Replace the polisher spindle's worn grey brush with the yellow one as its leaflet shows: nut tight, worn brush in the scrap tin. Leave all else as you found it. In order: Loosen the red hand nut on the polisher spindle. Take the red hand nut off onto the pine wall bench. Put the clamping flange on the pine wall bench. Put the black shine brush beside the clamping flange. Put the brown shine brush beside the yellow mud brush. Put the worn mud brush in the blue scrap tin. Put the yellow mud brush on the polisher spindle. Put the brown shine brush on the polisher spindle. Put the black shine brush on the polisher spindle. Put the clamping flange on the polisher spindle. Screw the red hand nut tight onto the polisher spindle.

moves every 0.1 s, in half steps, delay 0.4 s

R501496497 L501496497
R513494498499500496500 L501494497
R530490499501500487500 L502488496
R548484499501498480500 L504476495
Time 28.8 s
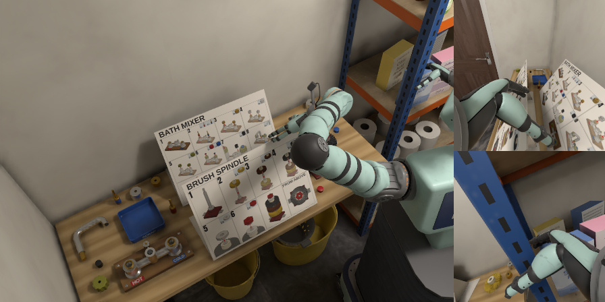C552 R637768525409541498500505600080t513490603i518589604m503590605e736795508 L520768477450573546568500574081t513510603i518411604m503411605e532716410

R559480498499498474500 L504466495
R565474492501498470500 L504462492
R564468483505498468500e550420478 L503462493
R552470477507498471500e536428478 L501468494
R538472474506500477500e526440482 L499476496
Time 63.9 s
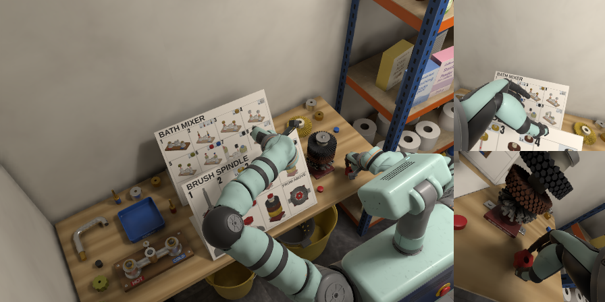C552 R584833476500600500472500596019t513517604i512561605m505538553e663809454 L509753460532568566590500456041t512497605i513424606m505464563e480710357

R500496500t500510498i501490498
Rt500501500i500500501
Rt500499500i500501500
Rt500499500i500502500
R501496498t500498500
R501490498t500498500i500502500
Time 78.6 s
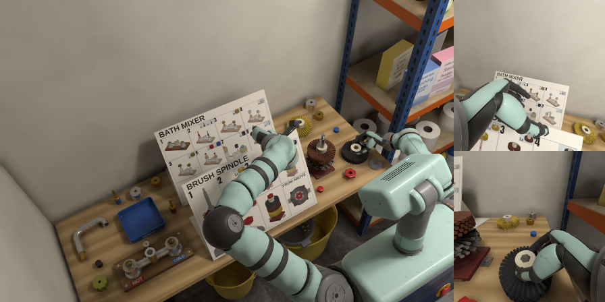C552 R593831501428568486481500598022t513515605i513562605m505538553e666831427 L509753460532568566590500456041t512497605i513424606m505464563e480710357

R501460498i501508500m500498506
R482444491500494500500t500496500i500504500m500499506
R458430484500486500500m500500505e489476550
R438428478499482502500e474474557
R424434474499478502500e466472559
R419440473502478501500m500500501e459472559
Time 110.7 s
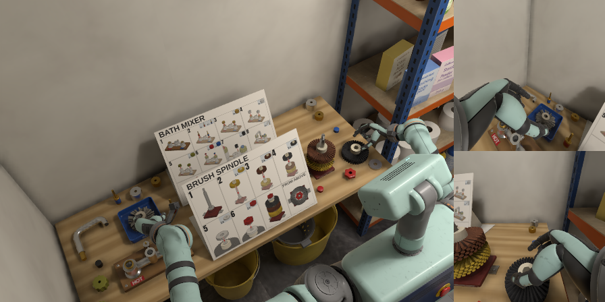C552 R596820500429568483478500598035t513507604i513572605m506536562e664830431 L420775405498566575600500502041t513498604i512424606m505463562e470743303

hold
hold
hold
R483510496
R467522492
R462524492500502500500
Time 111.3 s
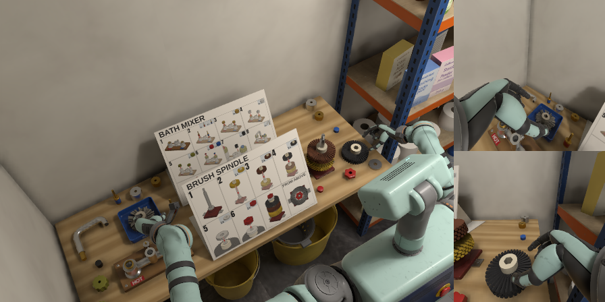C552 R604824502429569486481500598035t513507604i513572605m506536562e667831427 L420775405498566575600500502041t513498604i512424606m505463562e470743303

R465522491
R478512493
R492502497
hold
hold
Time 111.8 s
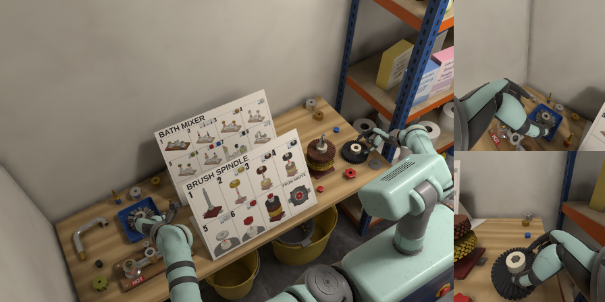C552 R598829501429569486482500598035t513507604i513572605m506536562e663833426 L420775405498566575600500502041t513498604i512424606m505463562e470743303

hold
R501500498502500501500t500503500i500498500
R499500497t500506500i500496500
Ri500496500
R501498498t500505500i500495500
R500498500t500504500i500495500
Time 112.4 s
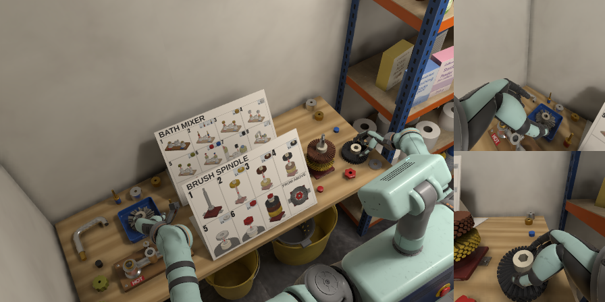C552 R594830501429569487482500598035t513507604i513572605m506536562e661834425 L420775405498566575600500502041t513498604i512424606m505463562e470743303

Rt500504500i500495500
Ri500495500
R501498498t499504500i500495500
Rt499499500i500499500
Rt500506499i501493498
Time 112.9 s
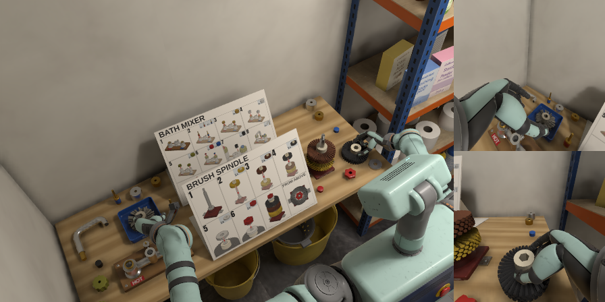C552 R594831500429569487482500598025t513513604i513566606m506536562e660835425 L420775405498566575600500502041t513498604i512424606m505463562e470743303

R501498498t501513498i502485497m500500498
Rt501519496i502481495m500500497
R501494498t501516497i502485497
R501476498t500511498i500490498m500500497e496496509
R499456497t501508499i501492499m500500497
R492432494500496500500
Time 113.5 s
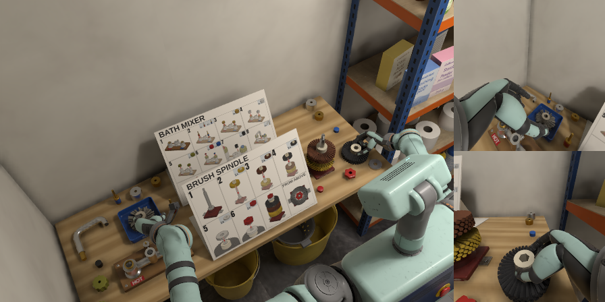C552 R594831500429569487482500598020t513516604i513561605m506536560e660835425 L420775405498566575600500502041t513498604i512424606m505463562e470743303

R481414492500492500500t501509498i501491498m500500497
R475406491500488500500t501511498i501488498e503460564
R472406488500488500500t501513497i501487497m500500497e497456565
R468404486502488501500t502515497i502485497e496450567
R467404485502486501500t502517496i502483495m500501498e494444568
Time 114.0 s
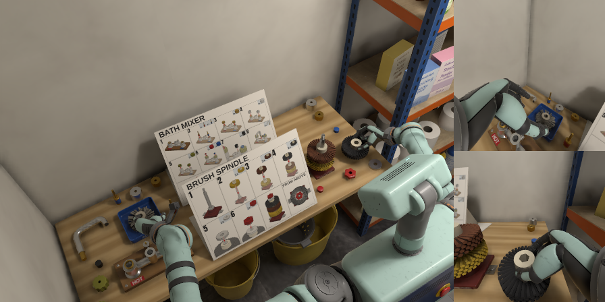C552 R592820500429569486480500598020t513516604i513561605m506536557e661832429 L420775405498566575600500502041t513498604i512424606m505463562e470743303

R464408486500486500500t502519496i503481495e487440566
R459410485500486500500e481438562
R453416481499486502500e470440557
R443426477499486502500i502482495m500501500e460446550
R431456474501488503500e451468535
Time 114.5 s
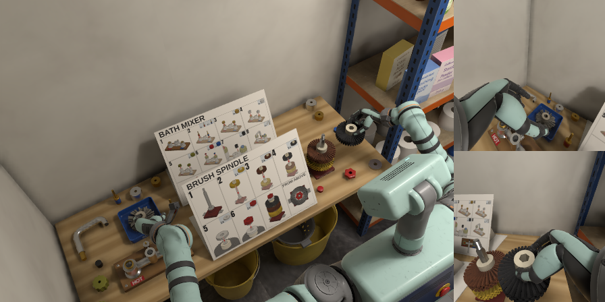C552 R583795496432569478469499595020t513516604i513561605m506537553e661819447 L420775405498567575600500502041t513498604i512424606m505463562e470743303

R426486470502492501500e445492519
R438502474500494500500e450506507
R457506481
R479504488
R496500495
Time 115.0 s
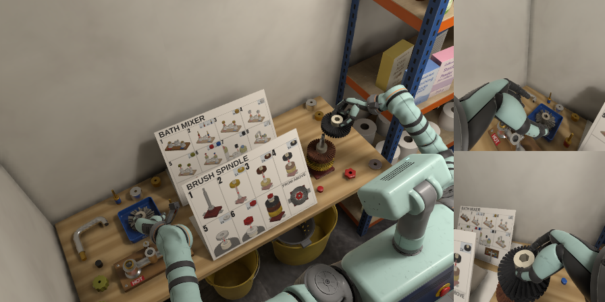C552 R565778489435570470457500590020t513517604i514561605m506538553e649804462 L420775405498567575600500502041t513498604i512424606m505463562e470743303

hold
hold
hold
hold
R503500499502504501500
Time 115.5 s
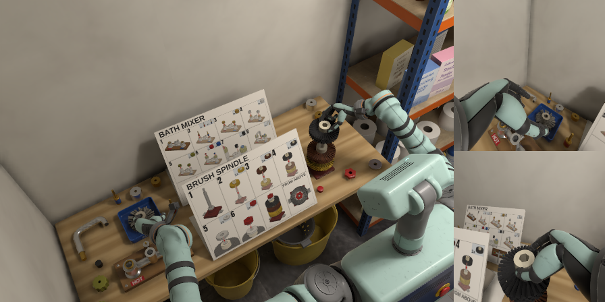C552 R558780487435569468456500590020t513517604i513561605m506538553e644805463 L420775405498566575600500502041t513498604i512424606m505463562e470743303

R503502502502508501500
R503504502500510500500
R503506499500508500500
R503512499
R503520499500502500500t503519495
R503524499
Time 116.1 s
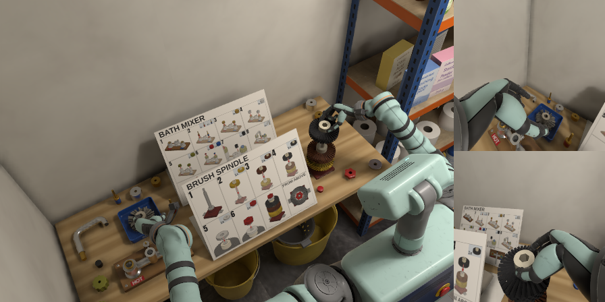C552 R558780487434569471460499591020t513517604i513561605m506538553e645805462 L420775405498566575600500502041t513498604i512424606m505463562e470743303

R504524498
R503524499
R501524498
R501524498
R504524498e497522483
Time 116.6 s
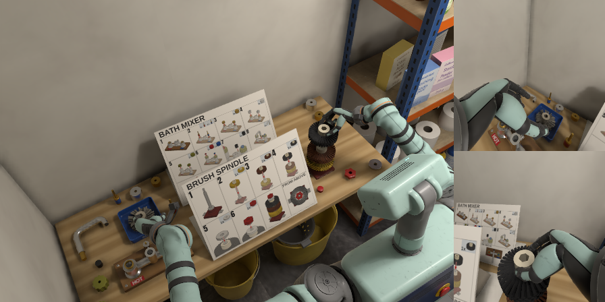C552 R558786488433569474463499593020t514517604i513561605m506538553e645809460 L420775405498566575600500502041t513498604i512424606m505463562e470743303

R503522499e495522482
R503524499e498520484
R503524499
R503522499
hold
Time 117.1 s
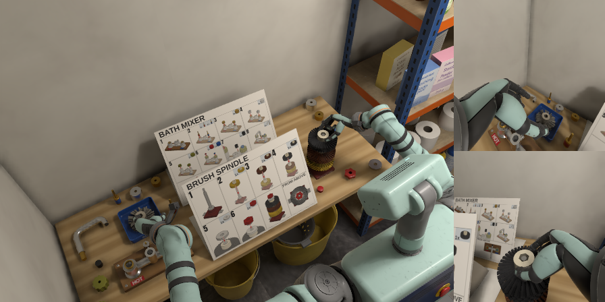C552 R558793487433569473463499593020t514517604i513561605m506538553e646814456 L420775405498566575600500502041t513498604i512424606m505463562e470743303

R503502499t501516496i501485496
Rt500510498i500491498
Rt500509499
Rt500508499i500493499
Rt500503500i500497500
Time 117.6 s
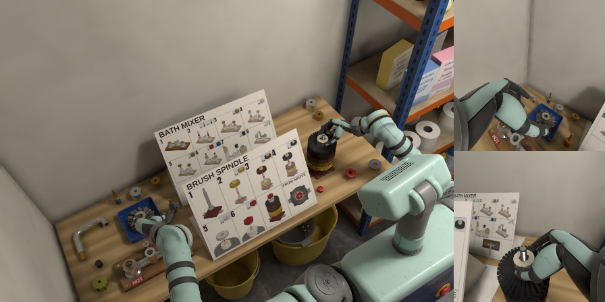C552 R558799487433569474462499593020t514516604i513561605m506538553e646819452 L420775405498566575600500502041t513498604i512424606m505463562e470743303

R503498499t500500499i501500500
Rt500499500i500501500
R503500499t500499500i500502500
R511496502t500498500i500502500
R520494506t500495500i500507500m500500501
R531490511t499488500i500512500m500499504
R542488513i500512500m500500505
R561496514500502500500m500500505e539500488
